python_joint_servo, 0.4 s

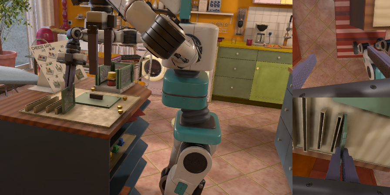R joints 87 5 -82 53 -84 79 137, 579 45 974, 0 34 -94, -100 1 0, 5. L joints 151 76 -114 115 -61 115 -137, 310 370 1170, 0 0 -100, 0 -100 0, 128. Torso joints 389. Base. Camera 38 1182 1356, 14 -94 -32, -98 -16 5
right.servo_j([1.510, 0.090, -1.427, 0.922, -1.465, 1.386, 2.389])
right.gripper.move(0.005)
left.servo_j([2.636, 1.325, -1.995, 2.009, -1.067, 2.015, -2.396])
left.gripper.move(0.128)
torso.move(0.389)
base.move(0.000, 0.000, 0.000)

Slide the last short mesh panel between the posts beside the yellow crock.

right.servo_j([1.576, 0.094, -1.404, 0.925, -1.439, 1.449, 2.397])
right.gripper.move(0.000)
